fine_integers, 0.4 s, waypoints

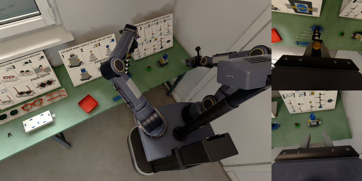R 470 -230 966, 65 14 -75, 21 -98 0, 41. L 558 195 1010, 0 -1 -100, 26 -96 1, 26. Base. Camera -143 440 1949, 40 -21 -89, -26 -96 11
46979,-23026,96616,-28512,-3057,-10894,4115,55815,19475,101025,31067,4187,16,2630,0,0,0

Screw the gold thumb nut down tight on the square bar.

46970,-23043,96615,-28504,-3050,-10894,4115,55783,19436,101042,29702,-10026,140,1966,1,6,2
